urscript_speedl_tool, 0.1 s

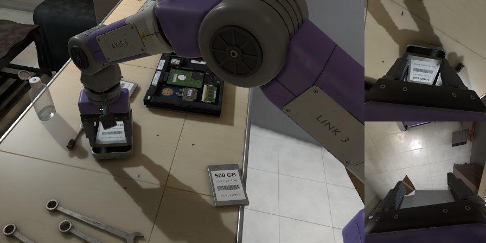R 574 297 512, 0 100 0, -98 0 21, 94. L -134 514 448, 1 100 -4, -99 0 -10, 69. Camera 553, 4 71 70, 100 -5 0

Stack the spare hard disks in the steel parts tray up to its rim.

speedl(in_tool([0.000, 0.000, 0.000, 0.00, 0.00, 0.00]), a=5) # right
rq_move(0) # right
speedl(in_tool([0.001, 0.002, 0.006, 0.00, 0.00, 0.00]), a=5) # left
rq_move(98) # left
